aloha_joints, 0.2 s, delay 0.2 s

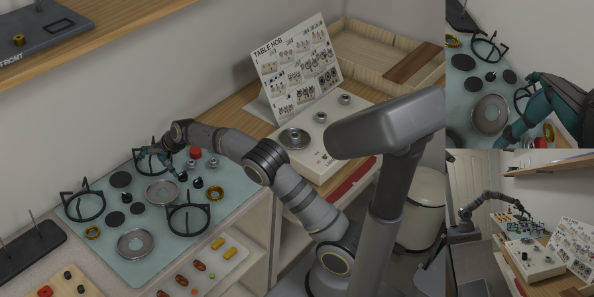R joints -11 47 -17 67 31 32 -27, 675 42 126, 1 0 -100, 99 17 1, 81, tips 13 -29 92, 18 107 92, 4 108 93. Torso joints 584. Base. Camera -228 669 1159, 53 -53 -66, -72 -69 -3
[-0.195, 0.819, -0.293, 1.171, 0.536, 0.563, -0.471, 1.00, 0.013, -0.029, 0.092, 0.018, 0.107, 0.092, 0.004, 0.108, 0.093, 0.584, 0.000, 0.000, 0.000]

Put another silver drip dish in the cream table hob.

[-0.171, 0.880, -0.260, 1.191, 0.585, 0.484, -0.535, 1.00, 0.013, -0.029, 0.092, 0.018, 0.107, 0.092, 0.004, 0.108, 0.093, 0.585, 0.000, 0.000, 0.000]
